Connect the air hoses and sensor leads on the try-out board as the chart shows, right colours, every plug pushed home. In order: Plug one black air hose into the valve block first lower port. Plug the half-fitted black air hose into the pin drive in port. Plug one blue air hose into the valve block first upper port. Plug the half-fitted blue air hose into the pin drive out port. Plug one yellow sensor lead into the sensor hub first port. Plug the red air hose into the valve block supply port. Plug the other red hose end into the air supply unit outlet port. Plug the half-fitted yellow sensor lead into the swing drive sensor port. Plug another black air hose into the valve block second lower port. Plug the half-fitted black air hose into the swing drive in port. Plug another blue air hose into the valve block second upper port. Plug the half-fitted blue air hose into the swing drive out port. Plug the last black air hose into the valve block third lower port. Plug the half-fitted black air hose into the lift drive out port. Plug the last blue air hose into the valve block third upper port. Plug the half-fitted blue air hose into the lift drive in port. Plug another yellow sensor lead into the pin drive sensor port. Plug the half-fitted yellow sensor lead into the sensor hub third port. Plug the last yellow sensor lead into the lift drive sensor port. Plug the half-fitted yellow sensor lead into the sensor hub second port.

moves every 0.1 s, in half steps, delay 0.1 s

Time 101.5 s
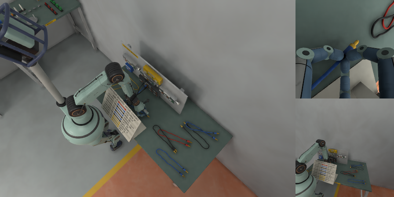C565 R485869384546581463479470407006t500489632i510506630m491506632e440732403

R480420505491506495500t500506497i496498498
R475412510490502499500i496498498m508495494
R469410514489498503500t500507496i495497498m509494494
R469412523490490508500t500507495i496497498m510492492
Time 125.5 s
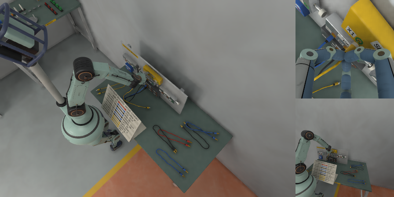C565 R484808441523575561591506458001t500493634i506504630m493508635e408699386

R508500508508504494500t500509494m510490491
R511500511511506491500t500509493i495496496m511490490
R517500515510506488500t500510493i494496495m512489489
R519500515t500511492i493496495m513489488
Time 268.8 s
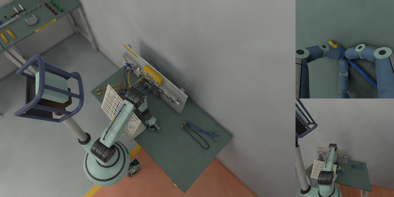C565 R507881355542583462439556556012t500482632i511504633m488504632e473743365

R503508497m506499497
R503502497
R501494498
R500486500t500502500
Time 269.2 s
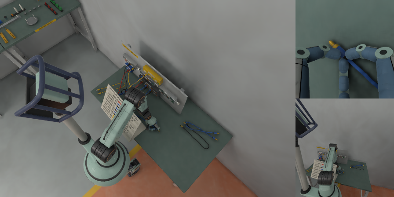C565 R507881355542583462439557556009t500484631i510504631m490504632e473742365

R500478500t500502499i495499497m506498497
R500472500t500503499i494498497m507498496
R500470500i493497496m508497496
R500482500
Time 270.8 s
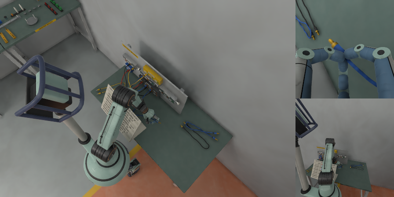C565 R506844367558578476427563528002t500491629i510502633m491502633e456714351

R475406545500470494500m514495490
R470414548500472494500
R464418555501472496500
R457422559502472499500t500503499
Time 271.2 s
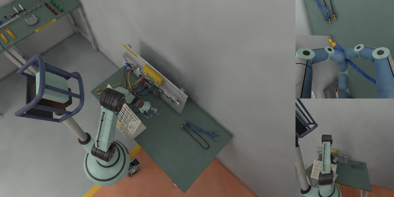C565 R499824378565575490425566512002t500491629i509502633m491501633e445702340

R455426560502472499500i486496490
R452430562501470498500m515495490
R450432563501468498500
R447436564502468501500
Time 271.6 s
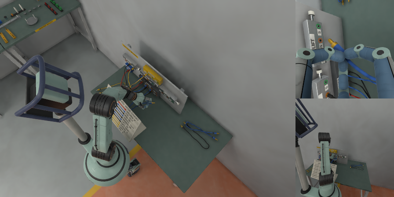C565 R489808392567574506426567495002t500491629i509502633m491501634e437696330

R444440568501468502500t500504498
R442446569501468502500i485495490
R437456572501466504500
R434468573500464506500
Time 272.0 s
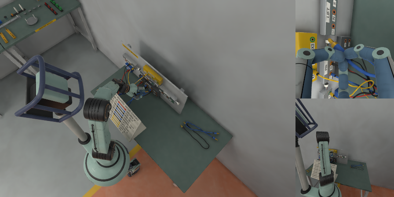C565 R477797405563575520428566480002t500491630i509502634m491501634e433694325

R433478577502464509500
R431488579501464511500
R430496581501464511500
R430504583502466509500
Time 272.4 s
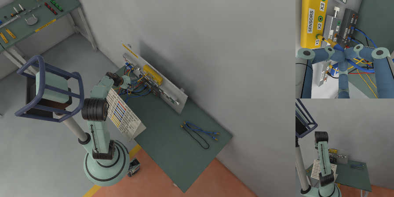C565 R460793425549579538433561459002t500491630i509501634m491501634e431695328

R431510585502468507500
R434514584503472505500
R438520585501478502500
R442528584500484500500
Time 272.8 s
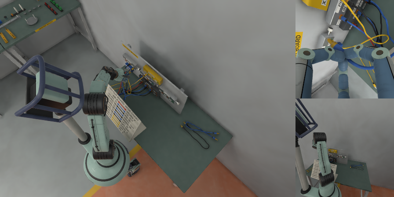C565 R445796443538580547441560446002t500491630i509501634m491501634e428700339

R443536586501490498500
R446542583499496496500m515495489
R453546583500500494500
R457550582502502492500
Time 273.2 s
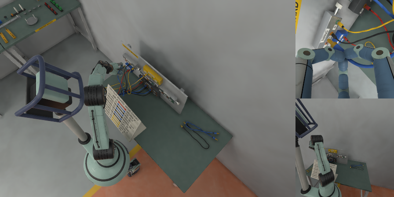C565 R434803459538579547445561443002t500491630i509501634m491501634e422711357

R464556577502504492500
R473560576502504492500
R485562571504504495500
R495562563503506497500
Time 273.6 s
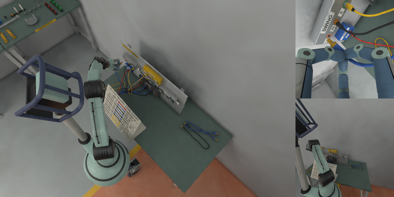C565 R427817478544577547447564445002t500491630i509501634m491501634e416729372

R505556551
R510550540501502496500
R511540530501502496500
R509532521
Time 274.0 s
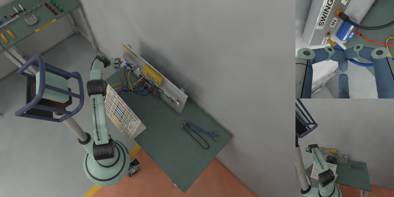C565 R428827486547576545447565446002t500491630i509501634m491501634e414744380

R507522514
R504516509
hold
hold
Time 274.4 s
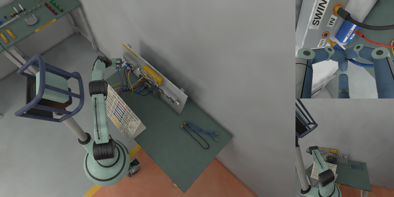C565 R429831489547576546447566447002t500491630i509501634m491501634e415748382

R500500500
hold
hold
hold
R507500506496502505500
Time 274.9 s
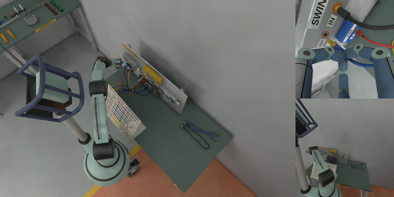C565 R429831489547575546447566447002t500491630i509501634m491501634e415748382

R509500511493504511500
R511502511491504512500
R509500511491502512500
R504500507
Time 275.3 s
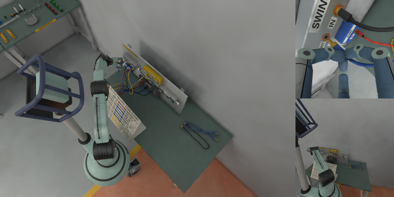C565 R432832491542582540440558444002t500491630i509501634m491501634e417752384

hold
hold
R500500500
hold
R501498502498500501500
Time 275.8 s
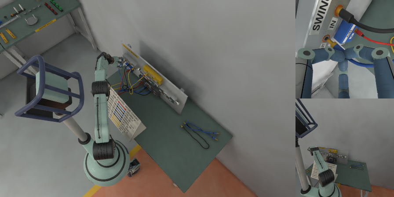C565 R432832491541582539440557444002t500491630i509501634m491501634e417753384

R503498503498498501500
R505500505
R508498508
R511500511505500495500
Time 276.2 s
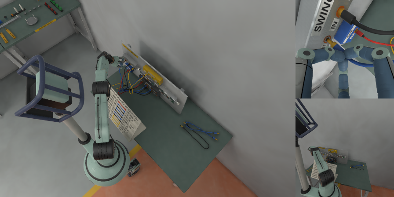C565 R433831492540583539440556443002t500492630i509501634m491501634e418755385

R515500514509500490500
R520498518514500487500t500504498
R523498523516500486500
R523498523511500489500
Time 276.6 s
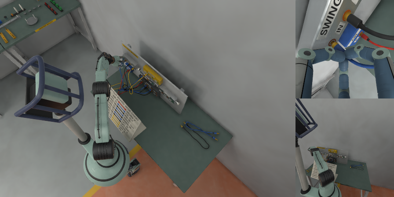C565 R435831494546577545445564447002t500493630i509504634m491504635e417755385

R523500521i484492489m516492488
hold
hold
R519504515
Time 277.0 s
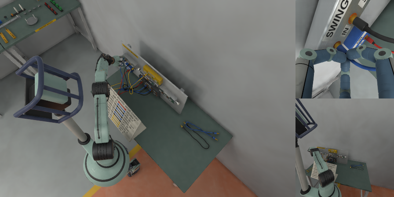C565 R436831496549574547447568449002t500495629i510506634m492506634e417756385

hold
R517504515
R510502509
R501500502
R500500500
R500498500i484492489m515491489
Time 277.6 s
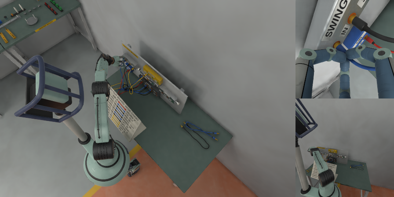C565 R435831495549574547447568449001t500493630i510504635m492504635e417754385

Rt500499500i490496492m510495492
Rt500493502i500502496m500502496
Rt500488503i506506498m492506498
Ri507507498m491507498
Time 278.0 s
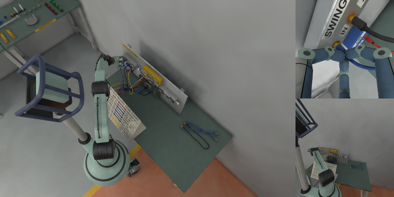C565 R436831495549574547447568449008t500487631i511505633m490505632e417754385

Ri507506499
Ri504503500m496502500
Rt500499500i501500501
hold
R499494498
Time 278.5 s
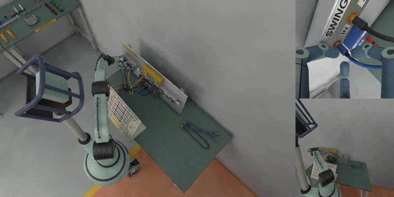C565 R435830495549573547447568449023t500481633i517510633m483510632e417754385

R495488495
R490478491
R487472486
R485468486
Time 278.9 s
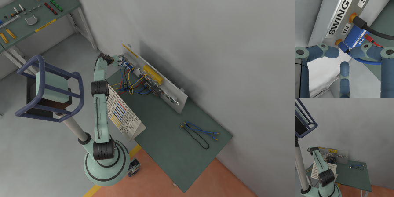C565 R433826494549573547447568449023t500481633i517510633m483510632e416749383

R485472486
R490482491
R497494497
hold
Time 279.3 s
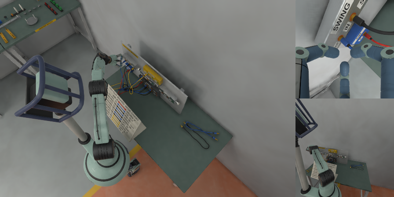C565 R431822492549573547447568449023t500481633i517510633m483510632e415745381

hold
R504492486502506507500
R508484469506512516500
R514476448506520524500
R519472431506526531500
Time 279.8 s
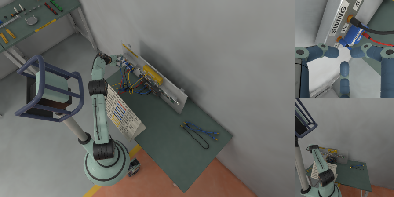C565 R432820487546576546439565455023t500480633i517510633m483510632e418737377

R524470418503532534500
R529470408501536535500
R530472406499538535500
R530476405497540534500
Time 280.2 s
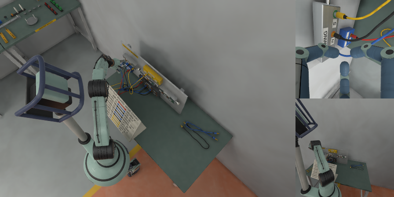C565 R438814469536585539416548474023t500480633i517510633m483510632e425720365

R531480403495542534500
R533482401495544532500
R534488404495546532500
R538492405497548532500
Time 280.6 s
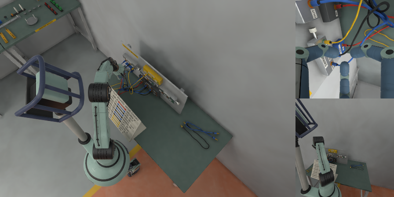C565 R445809445523593527403522507023t500480633i517510633m483510632e431708352

R544498408500554531500
R547502411500558529500
R551510419500560529500
R556514424501562527500
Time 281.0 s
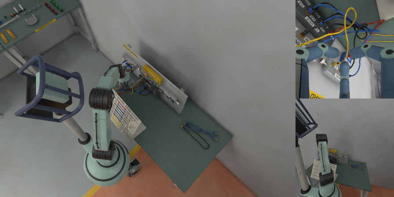C565 R454810428514597522409503542023t500480633i517510633m483510632e437701340

R561518429502566523500
R563522434502568521500
R564526441502566521500
R565528443502568521500
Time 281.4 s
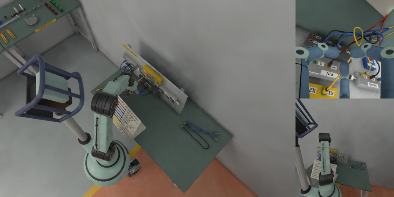C565 R468815411505598520447486583023t500480633i517510633m483510632e443699334

R566530447501570519500
R565534451500568516500
R566536456497568518500
R566538456497570520500
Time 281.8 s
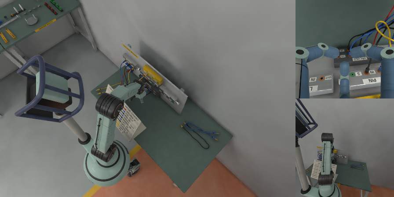C565 R481821402501598519491481598023t500480633i517510633m483510632e450701333

R565538458497570520500
R565540460497570518500
R564542462497568518500
R562542461497568520500
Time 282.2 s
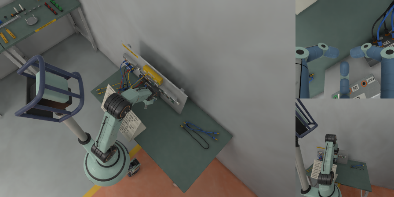C565 R495830393496598518544486588023t500480633i517510633m483510632e460705335

R562544461496570522500
R564544463498570522500
R564544463499568520500
R564544463499568520500
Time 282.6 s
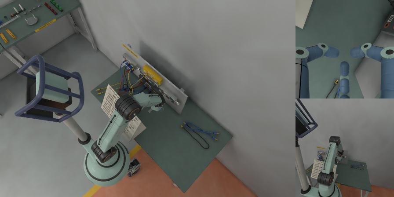C565 R509839384489597520584499554023t500480633i517510633m483510632e473713335

R564544463498568522500
R564544462500568523500
R566544462501566521500
R566544462501566521500
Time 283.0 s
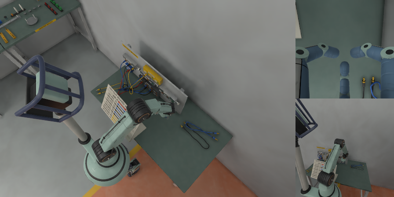C565 R523849376484595526599515506023t500480633i517510633m483510632e486722332

R566542462501566521500
R569540459502566521500
R573540460505566520500
R573540460505566520500
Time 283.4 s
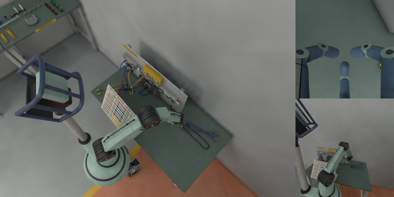C565 R540859367484591537582533454023t500480633i517510633m483510632e498733326

R573540460504562522500
R573542460506562524500
R568540464508558523500
R563538467508552523500
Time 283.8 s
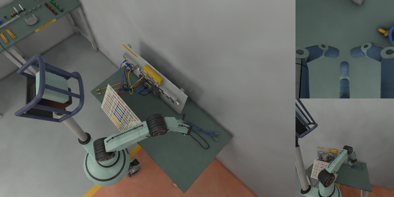C565 R554867359487588546550546427023t500480633i517510633m483510632e508746318

R550532474507540519500
R541530480508532517500
R529522485507524512500
R517514490504516507500
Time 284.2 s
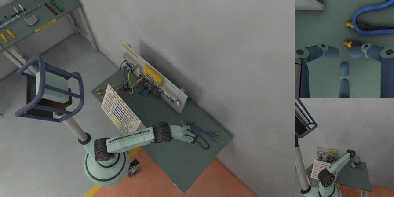C565 R564874354489582556519557420023t500480633i517510633m483510632e513757312

R508506494
R502502499
R500500500500500500500
R499500502
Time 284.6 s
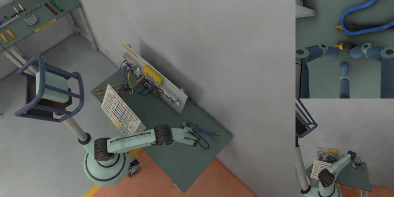C565 R566875353489582557515558420023t500480633i517510633m483510632e514759312

hold
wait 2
R505506504
R511510507
R512512509500502500500
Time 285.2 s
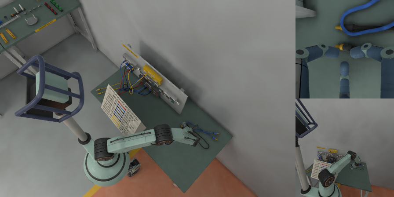C565 R567876354489582556515557420023t500480633i517510633m483510632e514760312

R510512509
R505516504
R504516501
R500516500
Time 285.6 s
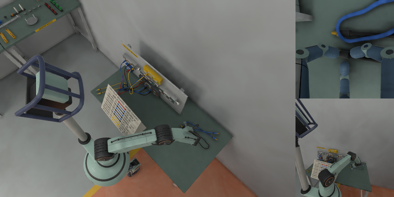C565 R568879355490582557514557419023t500480633i517510633m483510632e515764313

R500514500
R500510500500496500500
R500508500500490500500
R499508502500476500500m501502501
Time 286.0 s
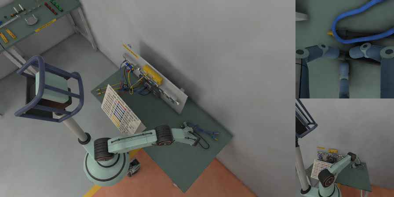C565 R568880355489582556516557420022t500480633i516508632m482508632e515766312

R498508501500460500500i501502501
R498508499500452500500m501503501
R498508499501450502500i502503501m501504501
R498508499501450502500
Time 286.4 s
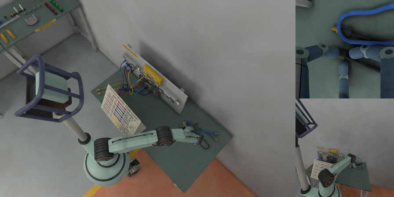C565 R568880355474582551539557427021t500480633i515509632m483507632e516776313

R498508501499454502500m501505501
R498508501499470502500
Ri503502502
Rm500505501
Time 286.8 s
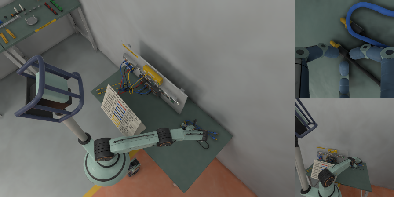C565 R567880354462582542556557440021t500480633i515510631m484509632e516786314

Ri504502503
R497510503
R496514505502494501500i504502503m500505501
R496518507502490501500t500505500i498499502m504500501
